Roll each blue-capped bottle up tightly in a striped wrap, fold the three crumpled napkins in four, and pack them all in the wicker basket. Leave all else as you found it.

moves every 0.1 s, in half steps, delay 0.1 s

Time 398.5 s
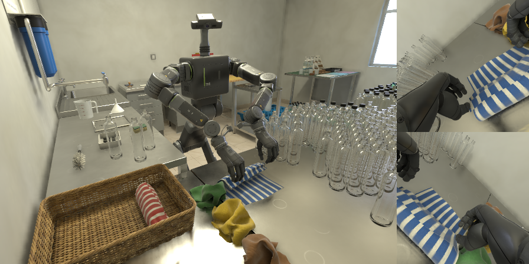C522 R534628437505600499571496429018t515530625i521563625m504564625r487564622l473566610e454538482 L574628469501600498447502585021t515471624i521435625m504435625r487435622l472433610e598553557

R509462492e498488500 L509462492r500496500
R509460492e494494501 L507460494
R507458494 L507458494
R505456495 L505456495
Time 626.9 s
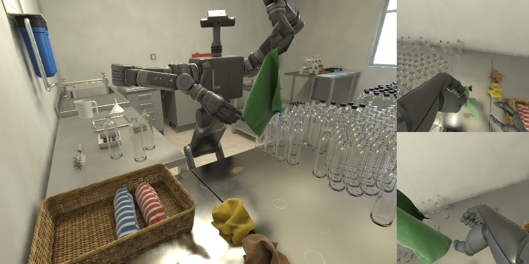C522 R533560443581556518519505402046t515517625i521578626m504578626r487578622l473581610e416525487 L569507457450584480418461542000t516451621i522443627m505449625r487452622l472450610e616478541

hold
hold
hold
hold
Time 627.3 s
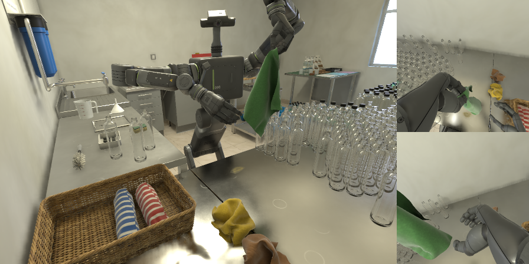C522 R533560443581556518519505402046t515517625i521578626m504578626r487578622l473581610e416525487 L569507458450584480418461541000t516451621i522443627m505449625r487452622l472450610e616478541

hold
hold
hold
hold
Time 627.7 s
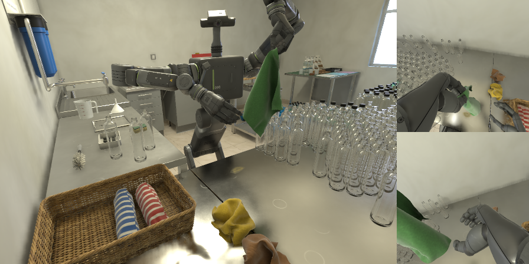C522 R533560443581556518519505402046t515517625i521578626m504578626r487578622l473581610e416525487 L569507458450584480418461541000t516451621i522443627m505449625r487452622l472450610e616478541

hold
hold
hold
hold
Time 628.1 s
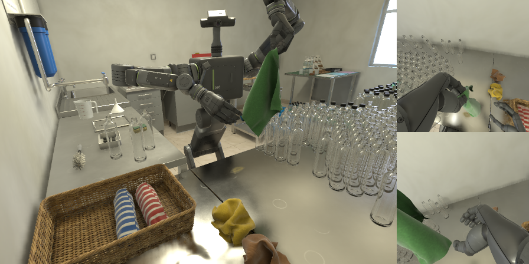C522 R533560443581556518519505402046t515517625i521578626m504578626r487578622l473581610e416525487 L569507458450584480418461541000t516451621i522443627m505449625r487452622l472450610e616478541

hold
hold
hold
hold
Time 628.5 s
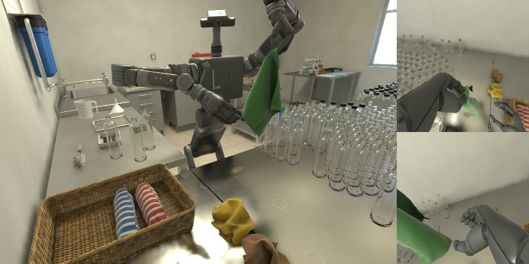C522 R533560443581556518519505402046t515517625i521578626m504578626r487578622l473581610e416525487 L569507458450584480418461541000t516451621i522443627m505449625r487452622l472450610e616478541

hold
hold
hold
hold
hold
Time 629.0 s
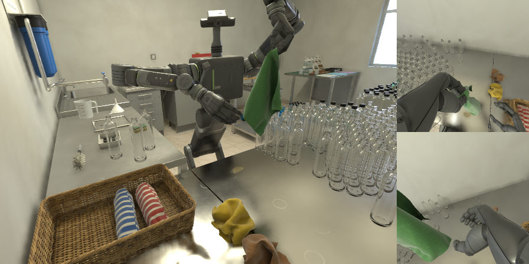C522 R533560443581556518519505402046t515517625i521578626m504578626r487578622l473581610e416525487 L569507458450584480418461541000t516451621i522443627m505449625r487452622l472450610e616478541

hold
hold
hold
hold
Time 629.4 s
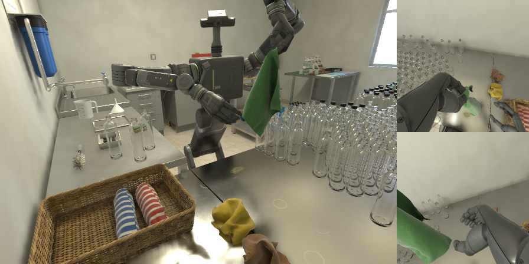C522 R533560443581556518519505402046t515517625i521578626m504578626r487578622l473581610e416525487 L569507458450584480418461541000t516451621i522443627m505449625r487452622l472450610e616478541

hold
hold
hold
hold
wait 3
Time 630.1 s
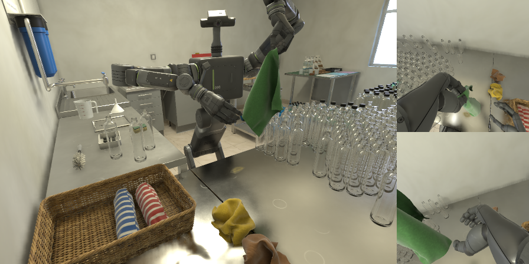C522 R533560443581556518519505402046t515517625i521578626m504578626r487578622l473581610e416525487 L569507458450584480418461541000t516451621i522443627m505449625r487452622l472450610e616478541

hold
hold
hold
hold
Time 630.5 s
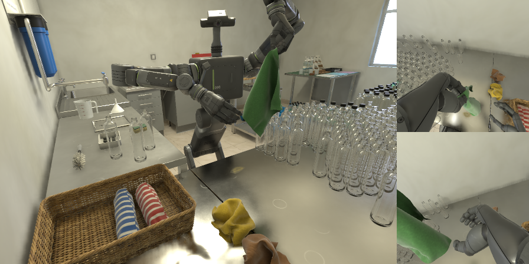C522 R533560443581556518519505402046t515517625i521578626m504578626r487578622l473581610e416525487 L569507458450584480418461541000t516451621i522443627m505449625r487452622l472450610e616478541

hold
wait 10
R506494499500500498500m500499500l500499500
R509488494501498494500i500499500r500499500
R514482489500496490500
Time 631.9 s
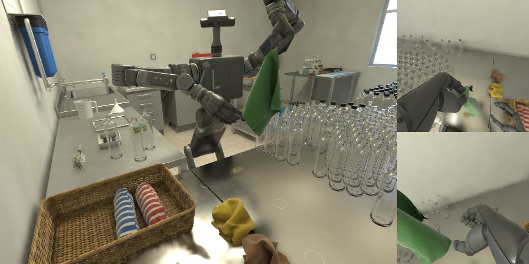C522 R533559443581555518519504402046t515517625i521578626m504578626r487578622l473580610e417525487 L569507458450584480418461541000t516451621i522443627m505449625r487452622l472450610e616478541

R520478486499494486500t500502500r500498500l500499500
R525476483497494484500i500499500m500499500
R529474482496494482500t500502500i500498500m500498500r500498500
R531472482498494482500t500505499i500497499m500498499l500498500
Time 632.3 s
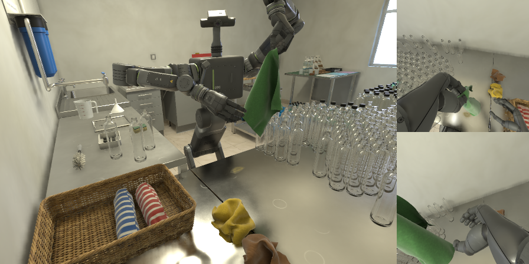C522 R537556440585548521522502403045t515517625i521577626m504577626r487577622l473579610e419524484 L569507458450584480418461541000t516451621i522443627m505449625r487452622l472450610e616478541

R533474483498492482500t500502500i500497500m500497500r500498500l500499500
R536476487498492482500t500504500m500498500l500497500
R539480490498494482500t500501500r500497500l500499500
R542482496499496486500t500503500i500498500m500499500l500497500
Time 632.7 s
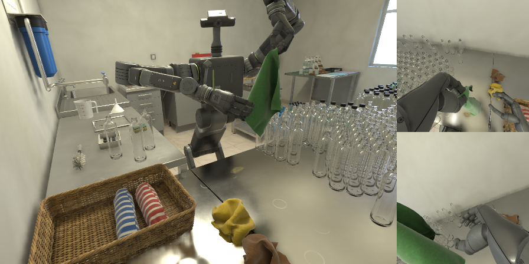C522 R544550436589537525528498404038t515521625i521574625m504574625r487575622l473577610e424522480 L569507457450584480418461541000t516451621i522443627m505449625r487452622l472450610e616478541

R543486500498496490500t500507498i500495499m500497499
R545492509499498494500t500501500i500499500m500499500
R542498516499500496500t500498500m500499500
R541506522
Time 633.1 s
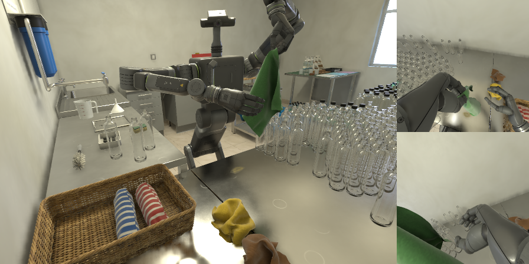C522 R552548436591531527530495405030t516526624i521570625m504572625r487572622l473575610e429529475 L569507457450584480418461541000t516451621i522443627m505449625r487452622l472450610e616478541

R539508523
R539514523
R539514523
R541512522
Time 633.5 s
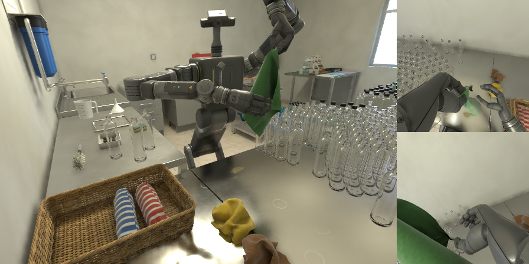C522 R560550439591530527530495405034t515522624i521572625m504572625r487572622l473575610e434539472 L569507458450584480418461541000t516451621i522443627m505449625r487452622l472450610e616478541

R541510520
R538510519
R534510516
R527508515
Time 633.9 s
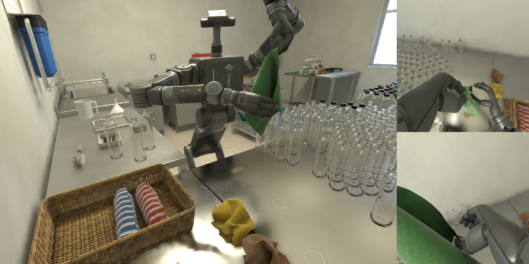C522 R568553443591530527530495405034t515522624i521572625m504572625r487572622l473575610e440545469 L569507457450584480418461541000t516451621i522443627m505449625r487452622l472450610e615478541

R520504510
R512500508
hold
hold
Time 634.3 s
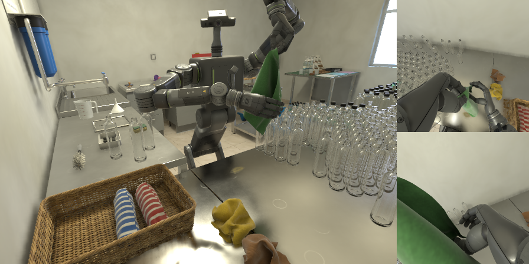C522 R572554445591530527530495405034t515522624i521572625m504572625r487572622l473575610e444548467 L569507457450584480418461541000t516451621i522443627m505449625r487452622l472450610e615478541

hold
hold
hold
hold
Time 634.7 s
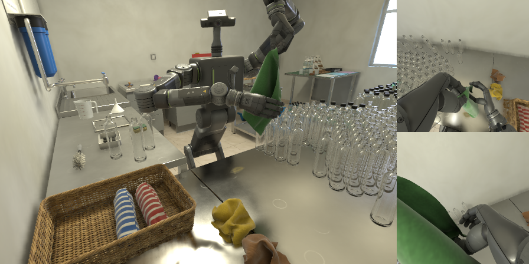C522 R572554445591530527530495405034t515522624i521572625m504572625r487572622l473575610e444548467 L569507458450584480418461541000t516451621i522443627m505449625r487452622l472450610e615478541

hold
hold
hold
hold
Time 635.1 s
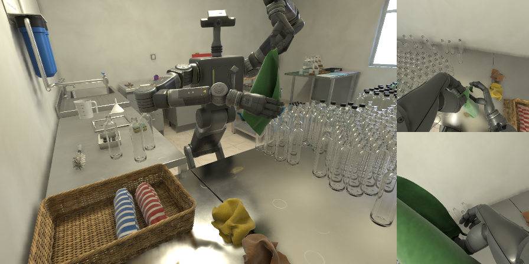C522 R572554445591530527530495405034t515522624i521572625m504572625r487572622l473575610e444548467 L569507457450584480418461541000t516451621i522443627m505449625r487452622l472450610e615478541

hold
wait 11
Ri500499500r500499500l500501500
Rt500501500r500495500l500495500
R503500504t500508499i500495499m500498500r500494500l500493500
